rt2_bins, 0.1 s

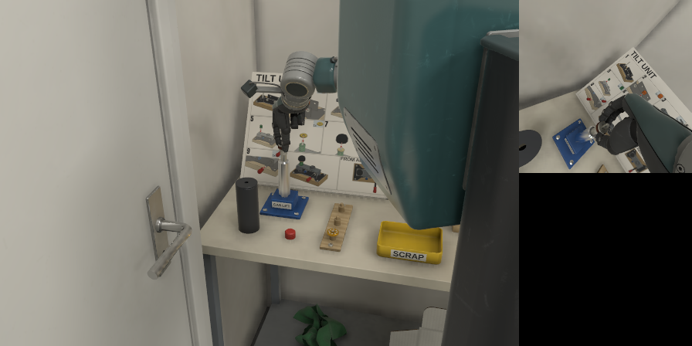R 668 71 174, 3 1 -100, 100 0 3, 19, tips 15 30 124, 24 64 126, 6 64 126, -10 41 59, -22 41 53. Base. Camera -420 279 666, 88 -12 -46, -16 -99 -4

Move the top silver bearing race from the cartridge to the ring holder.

0 129 128 128 128 128 128 243 128 128 128 128 128 128 128 128 128 128 128 128 128 128 128 128 128 128
